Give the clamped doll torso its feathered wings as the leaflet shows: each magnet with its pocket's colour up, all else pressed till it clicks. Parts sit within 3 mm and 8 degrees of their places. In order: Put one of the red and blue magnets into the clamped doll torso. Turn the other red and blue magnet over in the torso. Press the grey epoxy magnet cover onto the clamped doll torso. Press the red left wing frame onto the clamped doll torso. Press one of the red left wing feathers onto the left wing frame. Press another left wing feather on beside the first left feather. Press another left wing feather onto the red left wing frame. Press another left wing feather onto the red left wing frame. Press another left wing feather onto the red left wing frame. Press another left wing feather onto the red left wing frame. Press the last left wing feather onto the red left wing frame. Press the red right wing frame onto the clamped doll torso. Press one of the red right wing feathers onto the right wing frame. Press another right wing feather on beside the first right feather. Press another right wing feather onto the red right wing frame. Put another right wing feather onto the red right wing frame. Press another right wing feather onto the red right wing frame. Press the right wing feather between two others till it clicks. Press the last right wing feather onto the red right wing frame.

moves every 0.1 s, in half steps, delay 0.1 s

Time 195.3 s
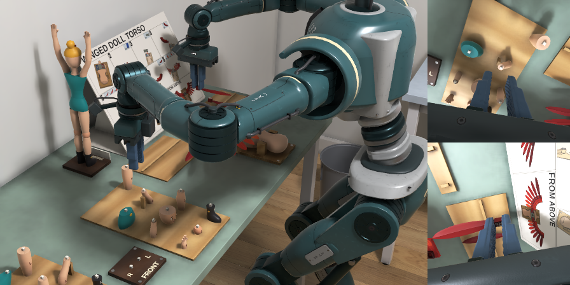C530 R491702682500600500411500545011e559641714 L459693557500600500527500596022e504637497

R529496494500478500500
R533500492500472500500
R539500491500468498500e522494517
R545502490500466498500e522492517
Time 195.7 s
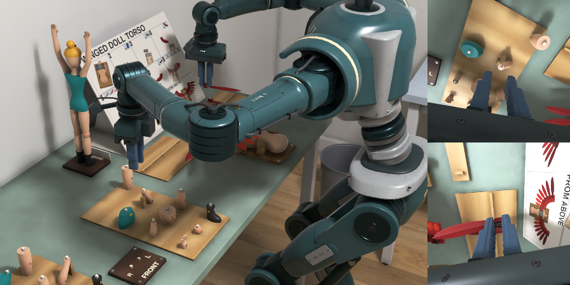C530 R497700680499600500405499530011e563640717 L459693558500600500527500596022e504637497

R547502490500464500500
R547500490500464500500
R547498490500464500500
R549500489500464498500
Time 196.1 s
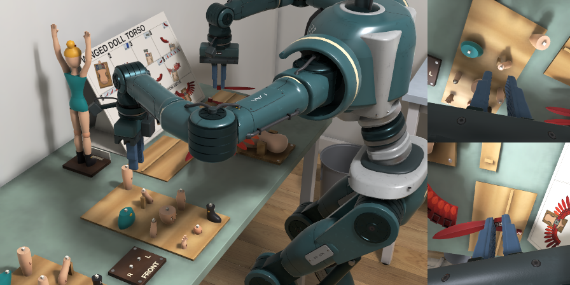C530 R507700678500600500400500503011e568639721 L459693558500600500527500596022e504637497

R549502489500464498500
R547502490500464500500
R547500490500464500500
R545500490500464498500
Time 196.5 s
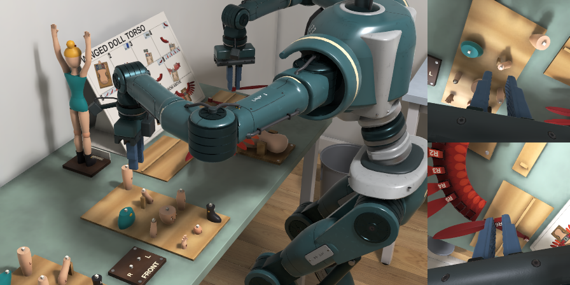C530 R518700675499600500403499475011e575640725 L459693558500600500527500596022e504637497

R543502490500466498500
R539502491500470500500
R533500492500474500500e513492504
R527502494500480498500
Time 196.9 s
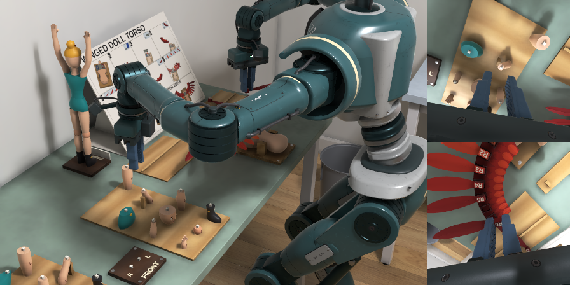C530 R528700673500600500413500450011e580640727 L459693557500600500527500596022e504637497

R520506495500486500500
R512512496500490500500
R506512499
hold
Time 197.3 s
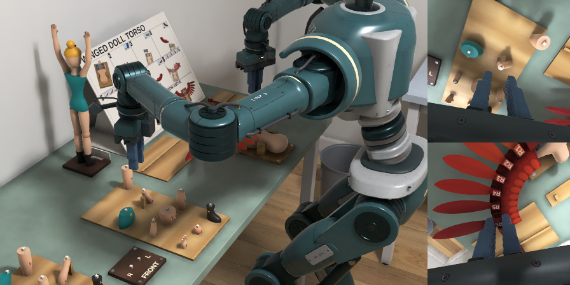C530 R532702672500600500420500440011e582639728 L459693557500600500527500596022e504637497

hold
hold
hold
R498504500498500498494
R496508503496502499494
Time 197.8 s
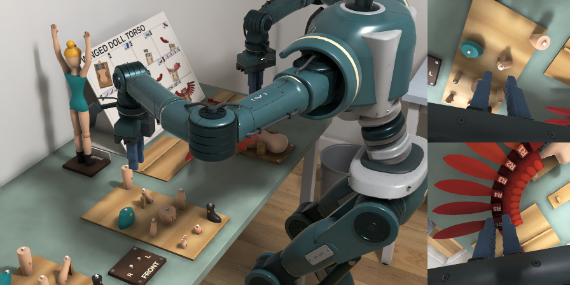C530 R532703672500600500420500440011e582640728 L459693557500600500527500596022e504637497

R498508502498502500494
R500506500500500500500
R500506500
R500506500
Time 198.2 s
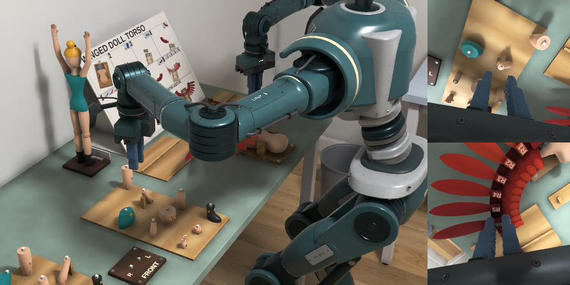C530 R532704672501600498420500440010e582641728 L459693557500600500527500596022e504637497

R500510500
R500514500
R500516500
R500520500
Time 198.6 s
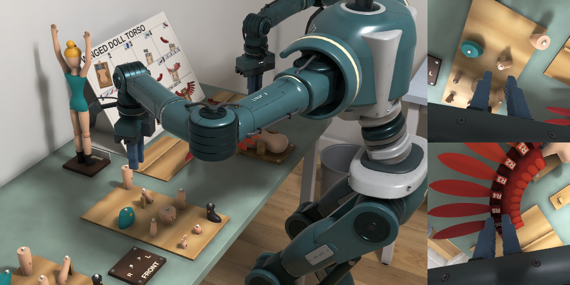C530 R532706672500600499420499440010e582641728 L459693557500600500527500596022e504637497

hold
hold
R498508498
R500500498
R498498498
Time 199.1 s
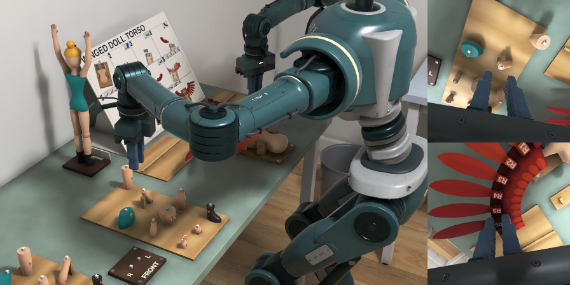C530 R532706672501600499420500440010e582642728 L459693557500600500527500596022e504637497

R498494498
hold
hold
hold
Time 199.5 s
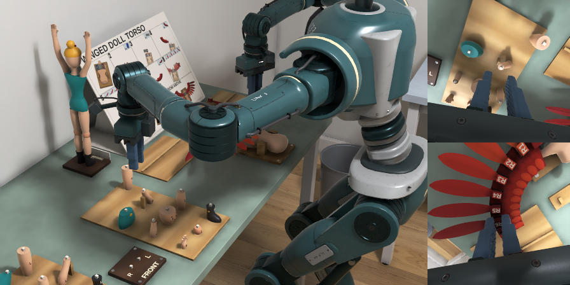C530 R532705672501600498420500440010e582641728 L459693557500600500527500596022e504637497

hold
R500492500
R500486500
R502490500
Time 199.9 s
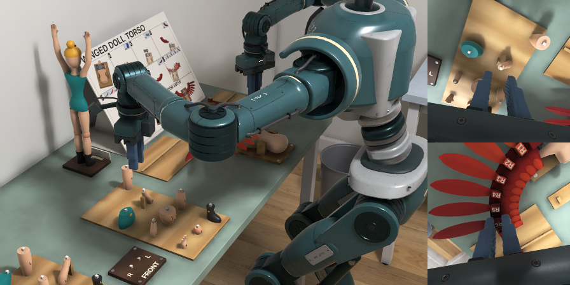C530 R532704672501600498420499440010e582641728 L459693557500600500527500596022e504637497

hold
hold
hold
hold
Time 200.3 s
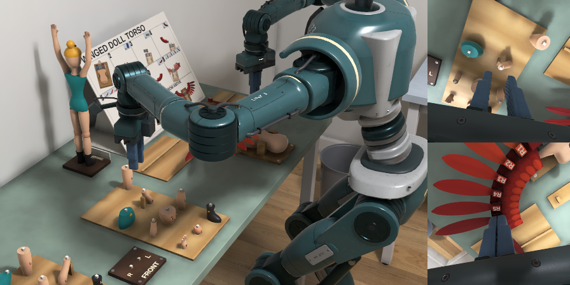C530 R532703672501600498420500440000e582640728 L459693557500600500527500596022e504637497

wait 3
R500504502502500502500
R500506502
R502508502502498500500
R502508500
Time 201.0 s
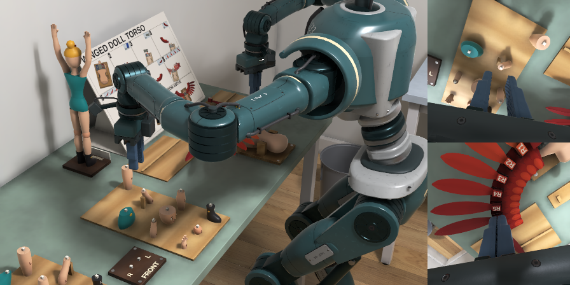C530 R532703672500600499420500440000e582641728 L459693557500600500527500596022e504637497

R500510500
R500514500
R500518500
R500522500
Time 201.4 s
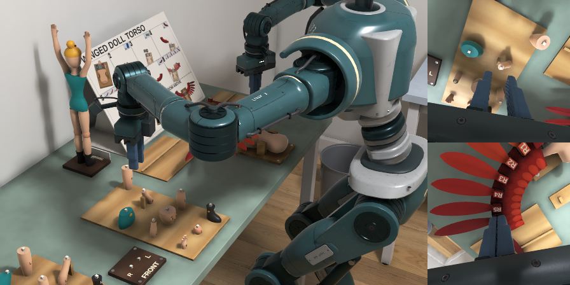C530 R532705672500600500420500440000e582641728 L459693557500600500527500596022e504637497

R500524500
R500520498
R500510498
R502502498
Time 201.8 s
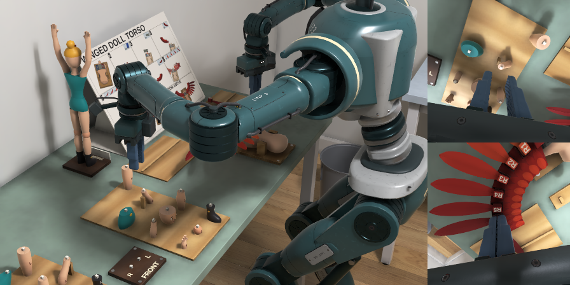C530 R532705673500600500420500440000e582641728 L459693557500600500527500596022e504637497

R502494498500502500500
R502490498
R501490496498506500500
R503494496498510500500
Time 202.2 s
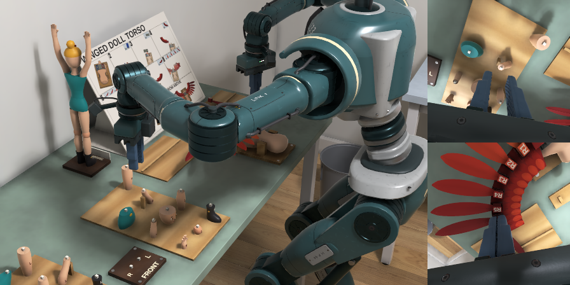C530 R532704672500600500420500440000e582641728 L459693557500600500527500596022e504637497

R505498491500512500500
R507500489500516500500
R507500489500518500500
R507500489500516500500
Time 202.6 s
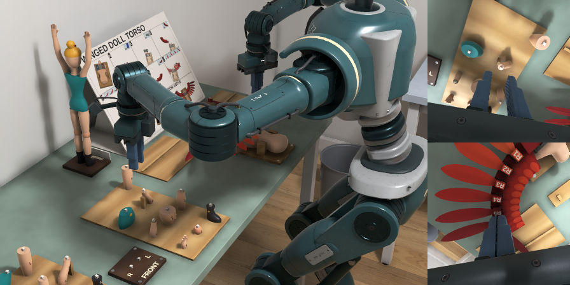C530 R534703670500600500414500448000e581641728 L459693557500600500527500596022e504637497

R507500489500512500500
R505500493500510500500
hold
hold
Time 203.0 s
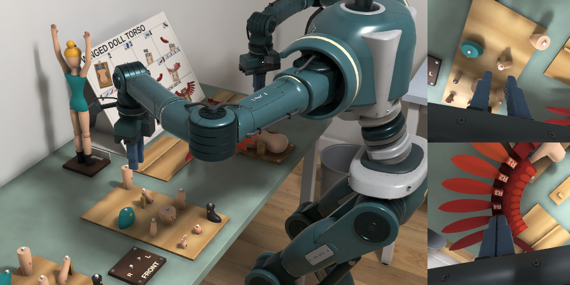C530 R535703668500600500410500457000e581641727 L459693557500600500527500596022e504637497

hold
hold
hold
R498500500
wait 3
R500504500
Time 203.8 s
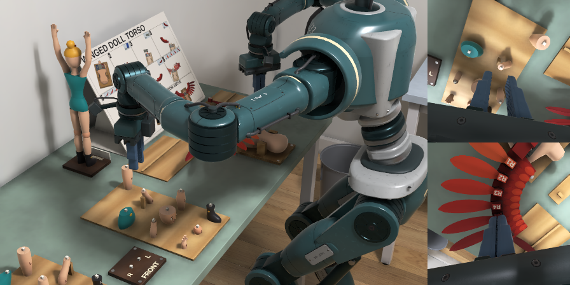C530 R535703668500600500409500458000e581641727 L459693557500600500527500596022e504637497

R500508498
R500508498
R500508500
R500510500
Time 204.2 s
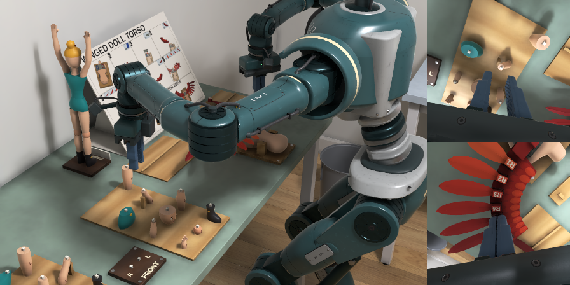C530 R535704668500600500409500458000e580642727 L459693557500600500527500596022e504637497

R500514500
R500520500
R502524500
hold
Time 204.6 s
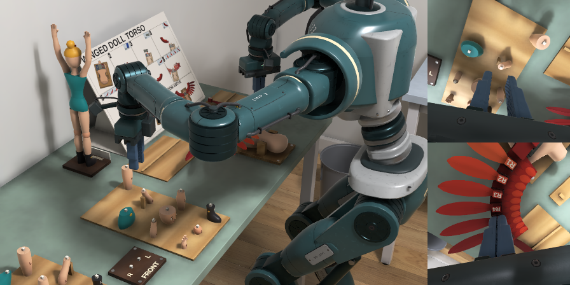C530 R535705668500600500409500458000e580643727 L459693557500600500527500596022e504637497

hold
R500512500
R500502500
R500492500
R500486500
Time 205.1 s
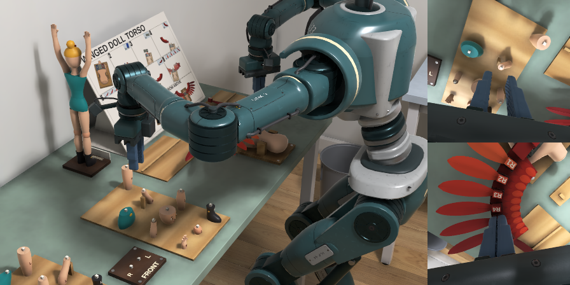C530 R535705668500600500409500458000e580643727 L459693557500600500527500596022e504637497

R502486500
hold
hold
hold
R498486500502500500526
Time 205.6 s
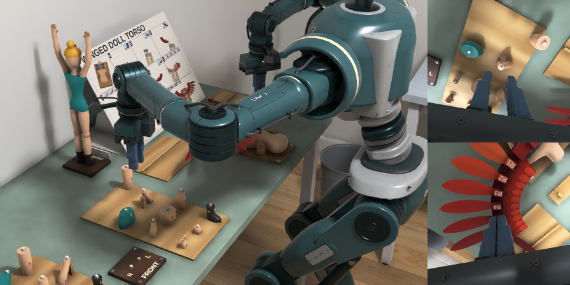C530 R535702668500600500409500458000e581642727 L459693558500600500527500596022e504637497

R496474503502502500500
R493476507500506500500e500482500
R485486512498510500500e504484503
R478496517498516502500e504494501
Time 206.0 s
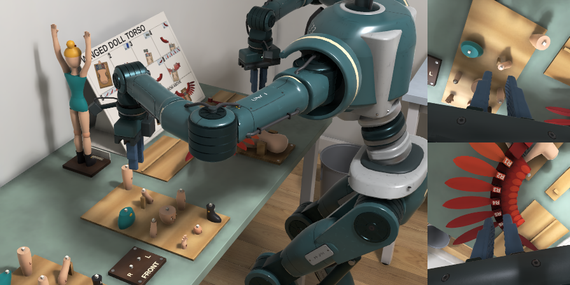C530 R534699668500600500409500459014e580639727 L459693557500600500527500596022e504637497

R473500524500520502500
R466502529500526502500
R458504534500530502500
R455504538500532502500
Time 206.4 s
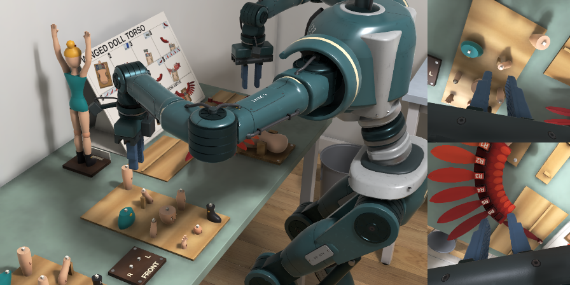C530 R528698674499600500403499475026e581638728 L459693558500600500527500596022e504638497

R451502541501534504500
R451502541501536504500
R451502541500536502500
R451504541500536502500
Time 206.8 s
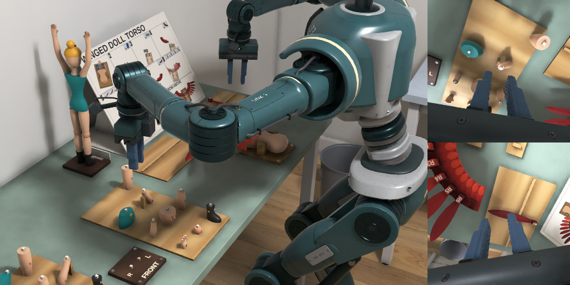C530 R517699683497600501400497501026e579639727 L459693558500600500527500596022e504638497

R453506539501536504500
R454518536501532504500
R458530536501530504500e485508492
R464544531500526502500
